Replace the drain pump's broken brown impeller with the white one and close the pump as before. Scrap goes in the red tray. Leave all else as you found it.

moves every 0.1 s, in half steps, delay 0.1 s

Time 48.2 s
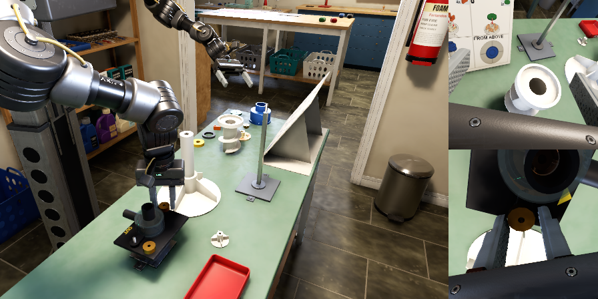C530 R464629400500600500400500503033e425531363 L516593535542541419416483448110e437540621

R503500498500616500500
R503500498500618500500
R503500498500618500500
R502500496498616501500e490514506
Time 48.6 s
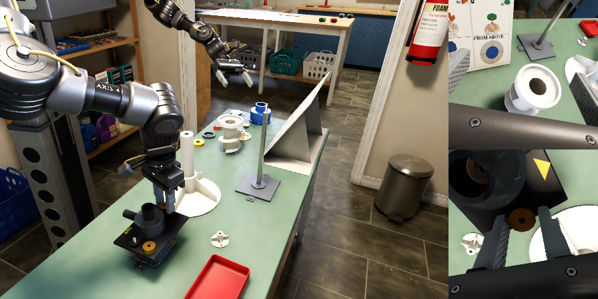C530 R465630400500600500435500576033e422535364 L516593535542541419416483448110e437540621

R501500495498610501497
R499500498500570500500
R500500500500520500483
R499500503500456500500
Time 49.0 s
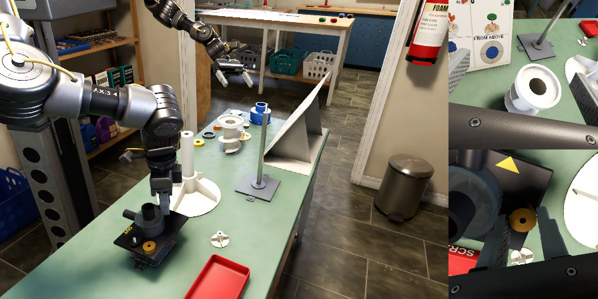C530 R465629399500600500491500600027e420538365 L516593535542541419416483448110e437540621

R499500503500410500500
R498500504500388500500
R498500504500382500500
R497500502500384500500e516476493
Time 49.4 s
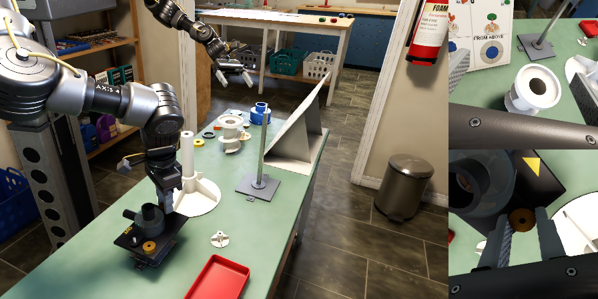C530 R465629400500600500435500576027e422536364 L516593535542541419416483448110e437540621

R497500502500384500500
R496500500500384500500
R496500500500382500500
R496500500500382500500
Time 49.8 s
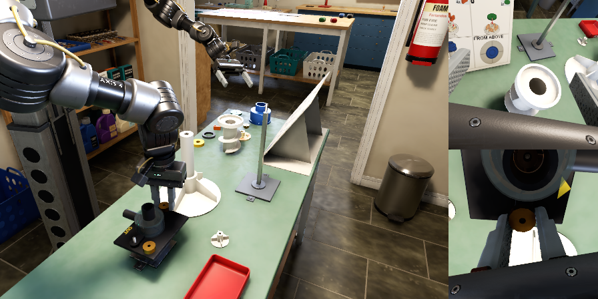C530 R464629400500600500400500503027e425532363 L516593535542541419416483448110e437540621

R496500500500392500506
R496500500500432500500
R498500501500482500510
R498500501500542500506
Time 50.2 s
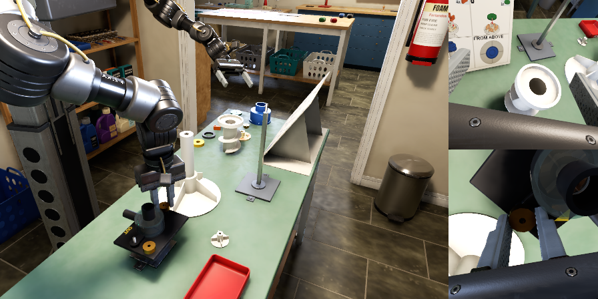C530 R463630400500600500416500445034e427528362 L516593535542541419416483448110e437540621

R503498501500588500500
R503500501500612500500e490514503
R504500500500618500500
R505500497500616500500
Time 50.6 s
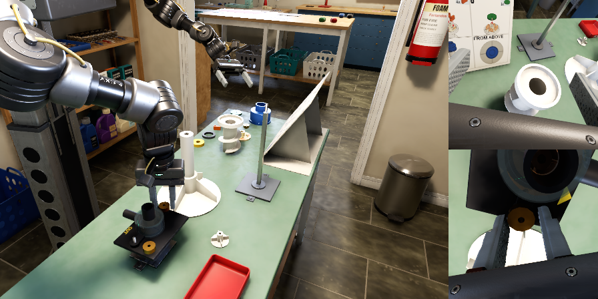C530 R464629400500600500400500503033e425531363 L516593535542541419416483448110e437540621

R505500497500618500500
R503500498500618500500
R502500499500618500500
R501500497500618500500
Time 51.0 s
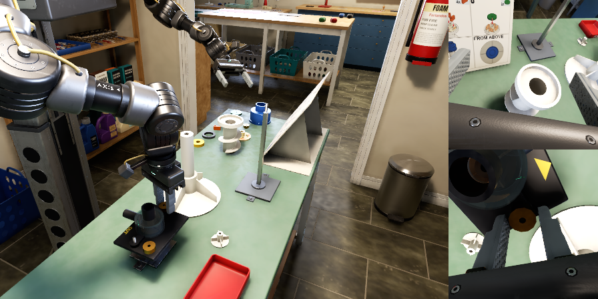C530 R465629400500600500435500576033e422535364 L516593535542541419416483448110e437540621

R502500496500610500497
R501500497500568500500
R500500500500518500483
R499500503500456500500e511488496
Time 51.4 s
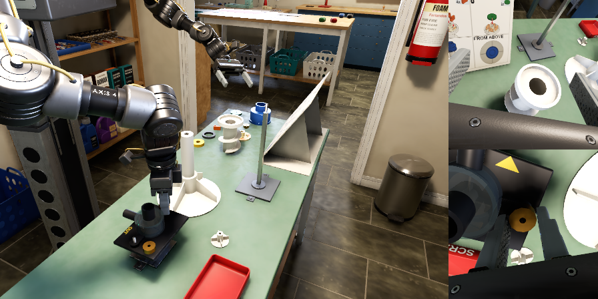C530 R465629399500600500490500600027e420538365 L516593535542541419416483448110e437540621

R499500503500410500500
R498500504500388500500
R498500504500382500500
R497500502500382500500
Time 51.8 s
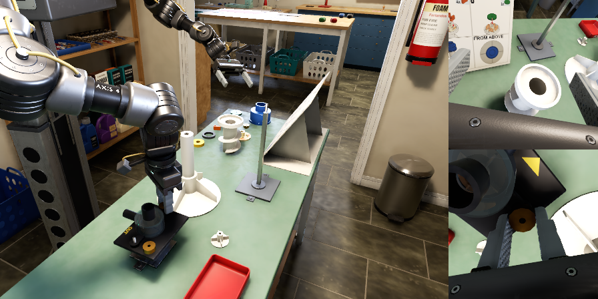C530 R465629400500600500435500576027e422536364 L516593535542541419416483448110e437540621

R497500502500382500500
R496500500500384500500
R496500500500382500500e515476494
R496500500500382500500
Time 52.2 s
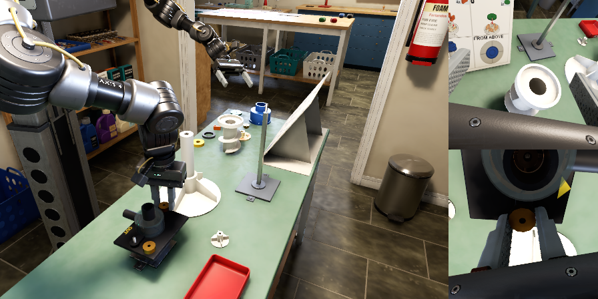C530 R464629400500600500400500503027e424532363 L516593535542541419416483448110e437540621

R496500500500392500506
R496500500500432500500
R497500499500480500510
R500500500500542500506
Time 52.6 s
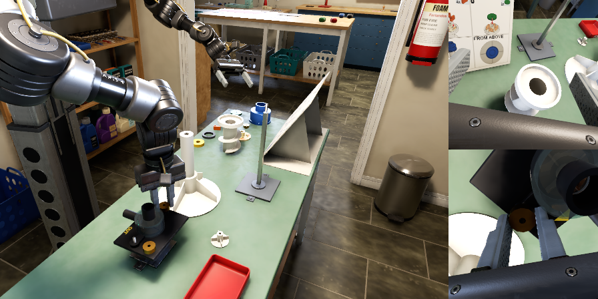C530 R463629400500600500416500445034e427528362 L516593535542541419416483448110e437540621

R503498501500590500500
R504498502500614500500
R504500500500618500500
R503500498500618500500e490514503
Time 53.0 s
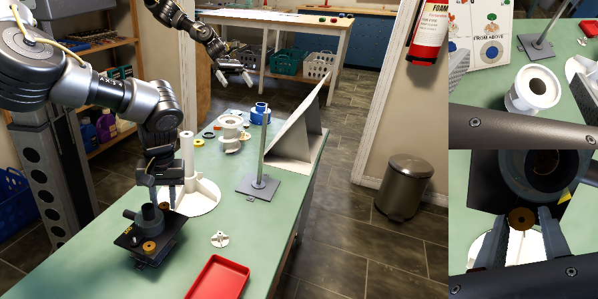C530 R464629400500600500400500503033e425531363 L516593535542541419416483448110e437540621

R503500498500616500500
R503500498500616500500
R503500498500618500500
R502500496500616500500
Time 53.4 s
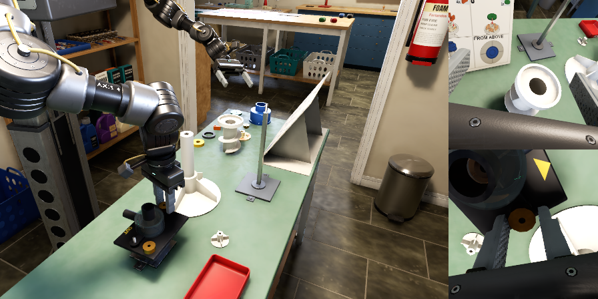C530 R465629400500600500435500576033e423534364 L516593535542541419416483448110e437540621

R502500496500608500497
R499500498500570500500
R500500500500520500483
R498500501500458500500
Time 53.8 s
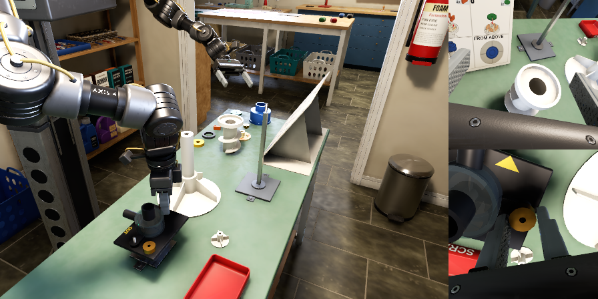C530 R465629399500600500491500600027e420538365 L516593535542541419416483448110e437540621

R499500503500410500500
R498500504500386500500
R498500504500382500500e519476493
R497500502500382500500
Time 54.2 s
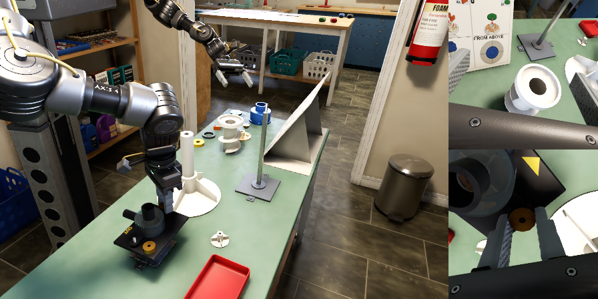C530 R465629400500600500435500576026e421536364 L516593535542541419416483448110e437540621

R497500502500384500500
R496500500500384500500
R496500500500384500500
R495500499500384500500
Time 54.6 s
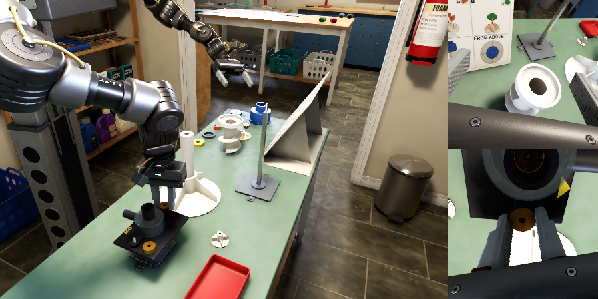C530 R464629400500600500400500503026e425532363 L516593535542541419416483448110e437540621

R495500499500390500500
R497500499500428500500
R497500499500472500500
hold
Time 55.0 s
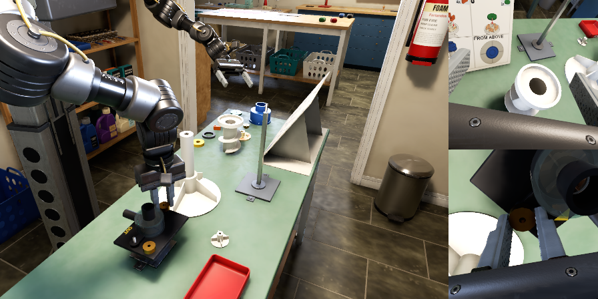C530 R464629400500600500417500445026e427529362 L516593535542541419416483448110e437540621

hold
R498500501500502500506
R498500501500510500510
R500500500500548500507e498504501
R503500501500588500500
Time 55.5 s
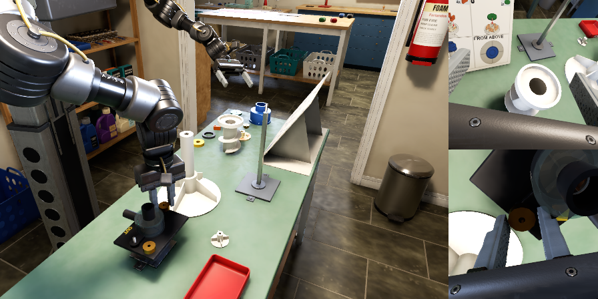C530 R464629400500600500416500446036e427529362 L516593535542541419416483448110e437540621

R505500501500612500500
R505500501500618500500
R503500498500618500500
R503500498500618500500
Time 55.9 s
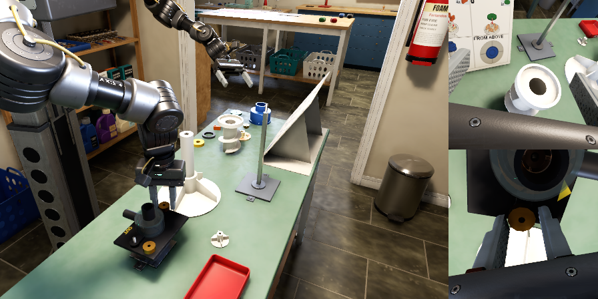C530 R464629400500600500401500513033e424532363 L516593535542541419416483448110e437540621

R503500498498616501500
R503500498498616501500e491514505
R502500496500618500500
R501500495499610498496
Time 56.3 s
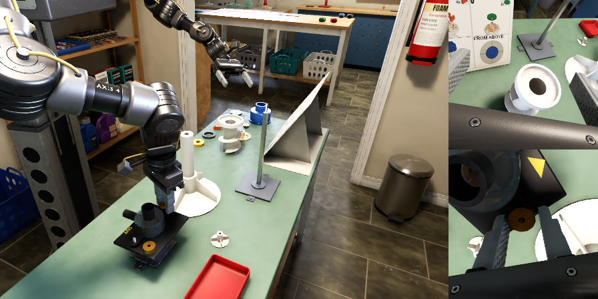C530 R465629400499600500443500582033e422536364 L516593535542541419416483448110e437540621

R499500498500570500500
R500500500500518500485
R501500502500458500500
R499500503500410500500
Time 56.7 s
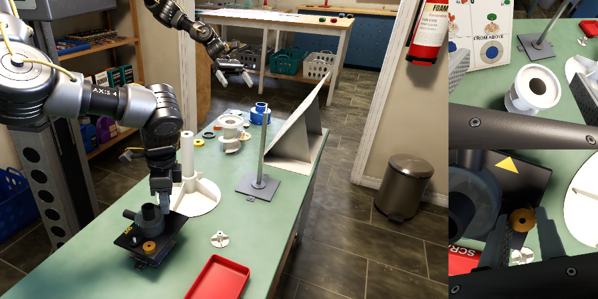C530 R465629399500600500489500599027e420538365 L516593535542541419416483448110e437540621

R498500504500386500500
R498500504500382500500
R497500502500384500500e518476494
R497500502500384500500
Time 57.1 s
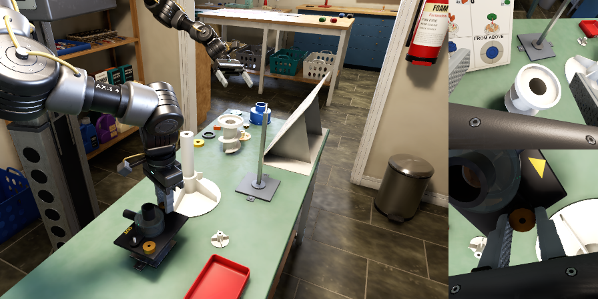C530 R465629400500600500427500569026e422535364 L516593535542541419416483448110e437540621

R497500502500382500500
R496500500500382500500
R496500500500384500500
R496500500500392500507
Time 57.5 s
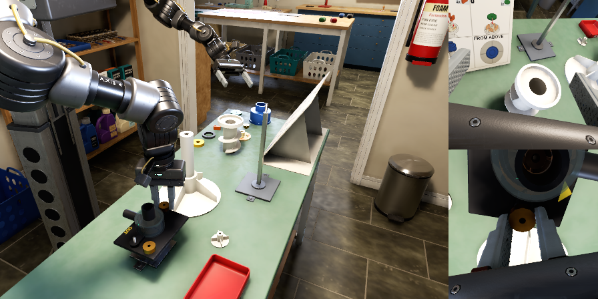C530 R464629400500600500400500493026e425530363 L516593535542541419416483448110e437540621

R496500500500430500500
R498500501500480500510
R498500501500542500507
R503500501500588500500
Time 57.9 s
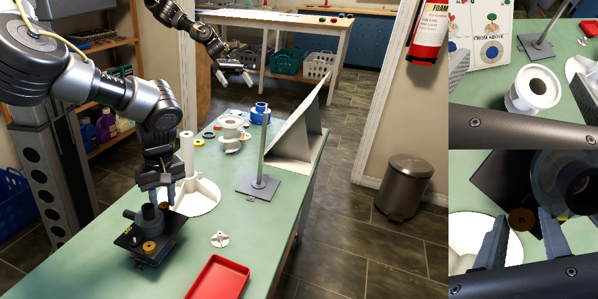C530 R464629400500600500416500446036e427528362 L516593535542541419416483448110e437540621

R503500501500612500500e491516505
R504500500500618500500
R506500499500618500500
R503500498500616500500
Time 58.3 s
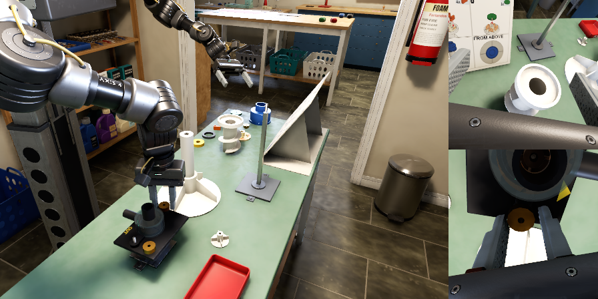C530 R464629400500600500401500514033e425532363 L516593535542541419416483448110e437540621

R503500498500616500500
R502500496500616500500
R502500496500616500500
R502500496500608500496e490512503
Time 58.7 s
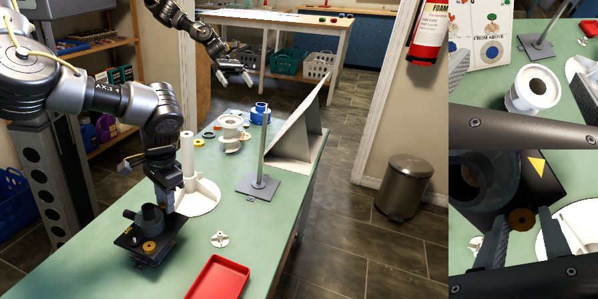C530 R465629400500600500443500582033e421536364 L516593535542541419416483448110e437540621

R499500498500570500500
R500498500500520500482
R498500501500458500500
R499500503500410500500
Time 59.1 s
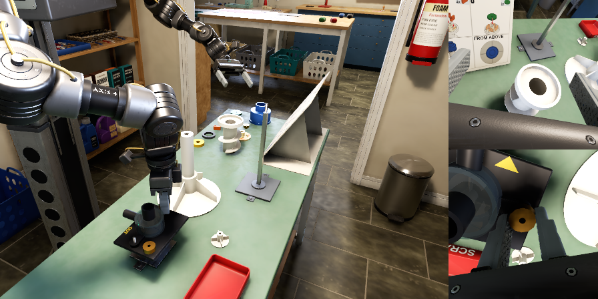C530 R465629399500600500490500599027e420538365 L516593535542541419416483448110e437540621

R498500504500386500500
R498500504500382500500
R497500502500384500500
R497500502500382500500
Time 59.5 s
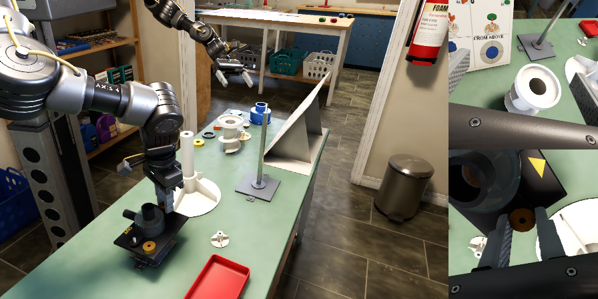C530 R465629400500600500428500569026e422535364 L516593535542541419416483448110e437540621

R496500500500382500500e518476494
R496500500500384500500
R496500500500384500500
R495500499500392500507
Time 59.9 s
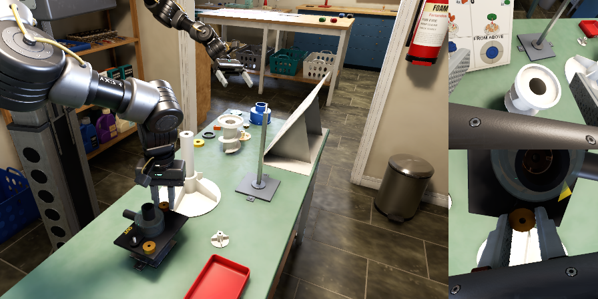C530 R464629400500600500400500493026e425530363 L516593535542541419416483448110e437540621

R496500500500430500500
R497500499500482500510
R500500500500542500507
R503498501500588500500
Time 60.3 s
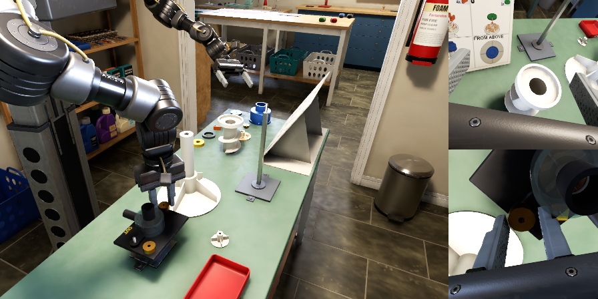C530 R463629400500600500416500446036e427528362 L516593535542541419416483448110e437540621

R504500502500612500500
R504500500500618500500
R504500500500618500500e491516505
R503500498500618500500
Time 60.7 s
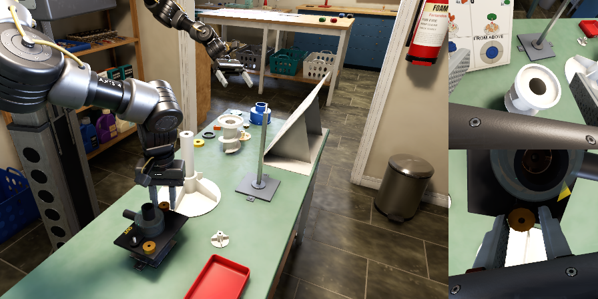C530 R464629400500600500401500513033e424532363 L516593535542541419416483448110e437540621

R503500498500618500500
R502500496500610500496
R502500499500570500500
R500500500500520500487
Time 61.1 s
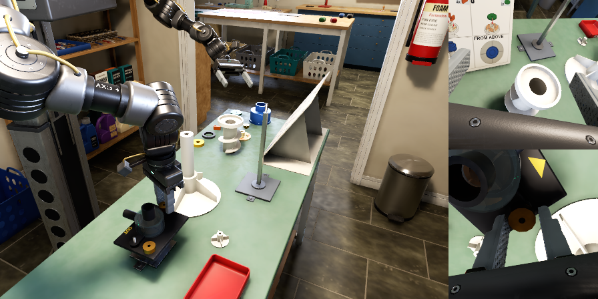C530 R465629400500600500441500581029e422535364 L516593535542541419416483448110e437540621

R498500501500456500500
R497500502500410500500
R497500502500388500500
R497500502500384500500e518476494
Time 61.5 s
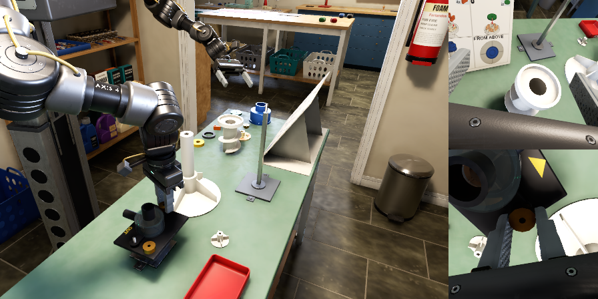C530 R465629400500600500427500569026e422535364 L516593535542541419416483448110e437540621

R496500500500382500500
R496500500500382500500
R495500499500384500500
R495498499500392500500
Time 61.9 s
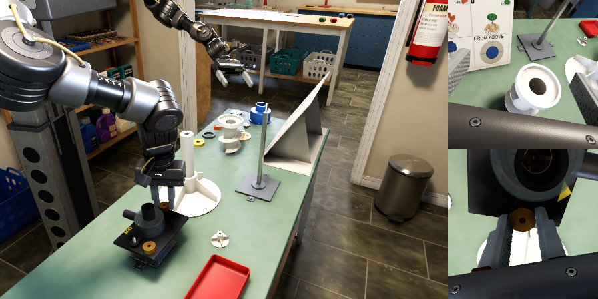C530 R464629400500600500400500493026e425530362 L516593535542541419416483448110e437540621

R497496499500430500500
R497492499498470501500
hold
R500496500500500500500
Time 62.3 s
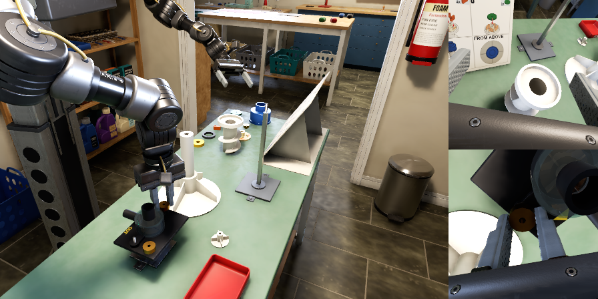C530 R464628400500600500417500444026e427528362 L516593535542541419416483448110e437540621

hold
hold
R500486500
R503472498
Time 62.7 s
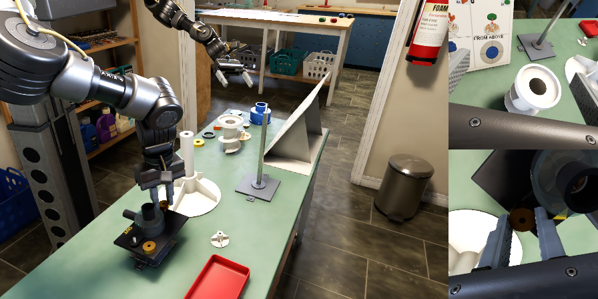C530 R464628400500600500417500444026e427528362 L516593535542541419416483448110e437540621

R520466490
R538474482
R545502478
R540528481
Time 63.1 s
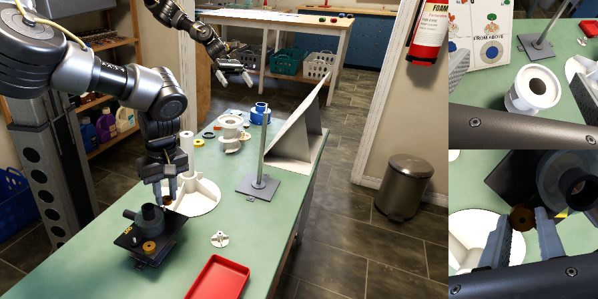C530 R467622398500600500417500444026e428524361 L516593535542541419416483448110e437540621

R523540488
R510538494
R502530499499500498500
R500520500
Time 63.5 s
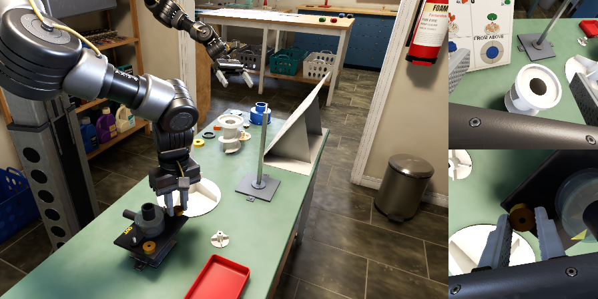C530 R473629395500600500417500444026e431527365 L516593535542541419416483448110e437540621

hold
hold
R500500500
hold
